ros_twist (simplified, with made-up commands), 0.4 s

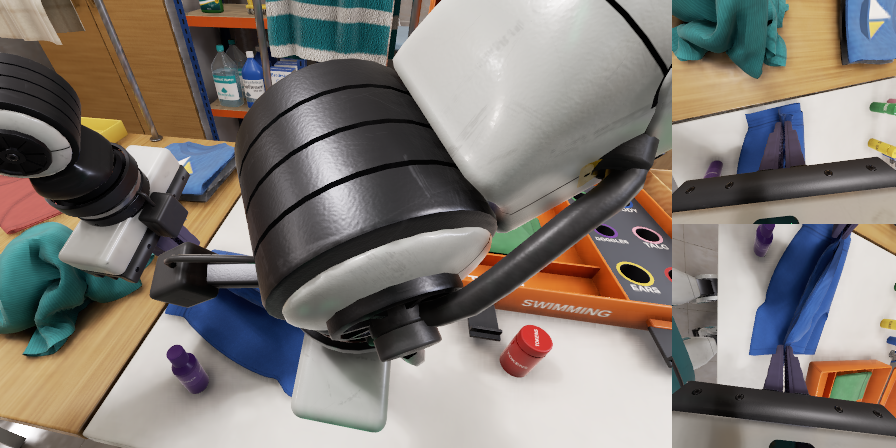R 310 -40 879, 33 -8 -94, 91 -24 34, 4. L 450 159 852, 32 -9 -94, 91 -25 34, 5. Base. Head -5 42. Camera 153 -7 1179, 74 -7 -67, -9 -100 0

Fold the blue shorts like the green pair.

right_twist: {linear: {x: -0.020, y: 0.006, z: -0.078}, angular: {x: -0.03, y: -0.07, z: -0.01}}
right_gripper: {position: 0.000}
left_twist: {linear: {x: -0.009, y: 0.002, z: -0.033}, angular: {x: -0.03, y: -0.08, z: 0.00}}
left_gripper: {position: 0.000}
cmd_vel: {linear: {x: 0.000, y: 0.000}, angular: {z: 0.000}}
head: {pan: 0.00, tilt: 0.00}
